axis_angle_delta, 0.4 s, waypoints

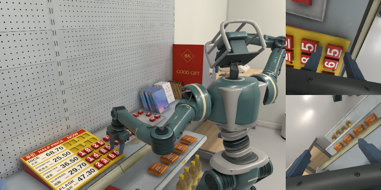R 347 -230 1262, 0 0 -100, 0 100 0, 110. L 182 567 970, 14 9 -99, -84 -51 -17, 50. Base. Camera -777 798 1561, 89 -35 -30, -38 -92 -4

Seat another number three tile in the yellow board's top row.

right position: 0.0 0.0 0.0
left position: 12.6 -6.7 2.8; rotation: -0.54 0.81 -0.23 4.3
base: 0.0 0.0 0.0
